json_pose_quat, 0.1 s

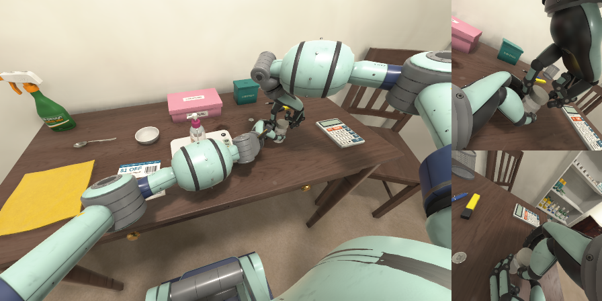R 531 -354 76, -1 0 -100, -25 -97 0, 45, tips 13 15 124, 24 74 125, 6 76 125, -10 42 58. L 532 -346 37, 0 -91 -42, -100 0 0, 33, tips 17 -21 124, 25 -69 126, 7 -70 125, -10 -43 56. Camera 123 -22 448, 66 -20 -72, -28 -96 0
{"right": {"position": [0.531, -0.354, 0.076], "rotation": [0.000, -0.992, 0.127, 0.004], "gripper": 0.045, "thumb": [0.013, 0.015, 0.124], "index": [0.024, 0.074, 0.125], "middle": [0.006, 0.076, 0.125], "ring": [-0.010, 0.042, 0.058]}, "left": {"position": [0.532, -0.346, 0.037], "rotation": [0.382, 0.598, -0.594, 0.381], "gripper": 0.033, "thumb": [0.017, -0.021, 0.124], "index": [0.025, -0.069, 0.126], "middle": [0.007, -0.070, 0.125], "ring": [-0.010, -0.043, 0.056]}}

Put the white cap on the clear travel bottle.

{"right": {"position": [0.532, -0.354, 0.076], "gripper": 0.055, "thumb": [0.015, 0.012, 0.124], "index": [0.024, 0.081, 0.125], "middle": [0.006, 0.080, 0.125], "ring": [-0.010, 0.040, 0.065]}, "left": {"position": [0.534, -0.344, 0.032], "rotation": [0.381, 0.600, -0.592, 0.379], "gripper": 0.018, "thumb": [0.018, -0.056, 0.113], "index": [0.022, -0.051, 0.120], "middle": [0.006, -0.052, 0.118]}}
